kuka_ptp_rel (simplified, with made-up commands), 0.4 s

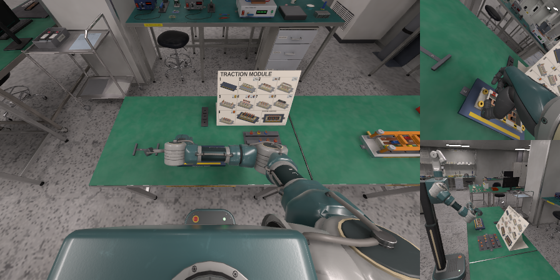R joints 45 10 -87 104 8 -94 87, 419 134 66, 1 0 -100, 100 2 1, 26, tips 16 18 106, 16 75 108, 6 44 74, -10 41 66, -22 39 60. Torso joints 784. Base. Head 0 60. Camera 120 -1 689, 50 0 -87, 0 -100 0

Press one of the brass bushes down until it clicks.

PTP_REL {A1 -0.52, A2 0.28, A3 -0.30, A4 -0.76, A5 -0.56, A6 1.10, A7 0.13}
GRIP(26.4)
